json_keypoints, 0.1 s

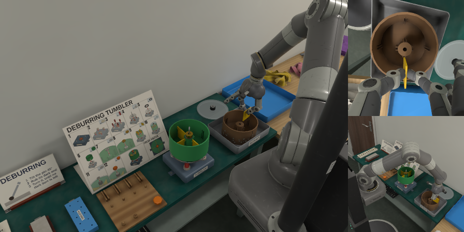R 542 -279 934, 8 2 -100, 96 25 8, 0, tips 0 -12 175, 30 107 171, 0 9 177, -30 103 171. Base. Camera -245 574 1812, 67 -38 -64, -49 -87 -1
{"arm": {"points": [532.8, -282.1, 1053.3, 532.5, -282.0, 932.9, 551.7, -276.9, 934.5], "thumb": [0.0, -11.7, 174.7], "index": [30.3, 107.5, 170.5], "middle": [0.0, 8.7, 177.0], "ring": [-30.3, 103.5, 171.4]}, "base": [0.0, 0.0, 0.000]}

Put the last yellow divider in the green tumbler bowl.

{"arm": {"points": [532.5, -275.7, 1086.7, 531.9, -275.4, 966.3, 551.1, -270.3, 967.9], "thumb": [0.0, 11.7, 162.0], "index": [30.3, 106.0, 171.2], "middle": [0.0, -27.1, 155.0], "ring": [-30.3, 97.6, 174.9]}}
